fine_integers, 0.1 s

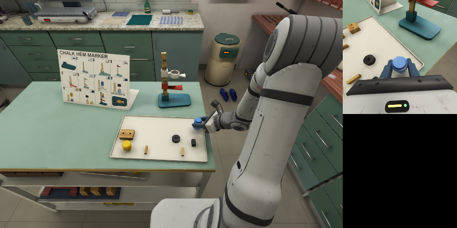R 510 20 58, 47 62 -63, 79 -61 0, 38. Base. Camera 3 150 667, 68 0 -73, 0 -100 0
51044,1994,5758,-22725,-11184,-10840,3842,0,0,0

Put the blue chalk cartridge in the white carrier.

52043,2500,10275,-22683,-11237,-10834,0,5,0,0
